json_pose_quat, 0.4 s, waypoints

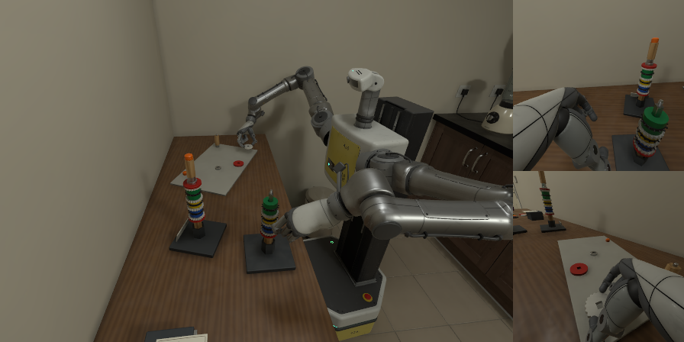R 409 -493 52, -15 48 -86, 96 29 0, 29, tips 15 20 123, 17 81 124, 7 48 68, -11 47 61. L 479 371 231, 8 -49 -87, -99 -16 0, 32, tips 14 -17 123, 16 -84 124, 7 -47 80, -11 -43 71. Base. Camera 691 834 710, -21 -83 -52, -97 23 2
{"right": {"position": [0.409, -0.493, 0.052], "rotation": [0.209, -0.574, -0.776, -0.155], "gripper": 0.029, "thumb": [0.015, 0.020, 0.123], "index": [0.017, 0.081, 0.124], "middle": [0.007, 0.048, 0.068], "ring": [-0.011, 0.047, 0.061]}, "left": {"position": [0.479, 0.371, 0.231], "rotation": [0.167, 0.735, -0.627, 0.196], "gripper": 0.032, "thumb": [0.014, -0.017, 0.123], "index": [0.016, -0.084, 0.124], "middle": [0.007, -0.047, 0.080], "ring": [-0.011, -0.043, 0.071]}, "base": [0.000, 0.000, 0.000]}

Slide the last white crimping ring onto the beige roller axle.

{"right": {"position": [0.419, -0.430, 0.095], "rotation": [0.206, -0.575, -0.777, -0.153], "gripper": 0.014, "thumb": [0.016, 0.033, 0.120], "index": [0.019, 0.067, 0.119], "middle": [0.007, 0.049, 0.068]}, "left": {"gripper": 0.031, "middle": [0.007, -0.047, 0.079]}}
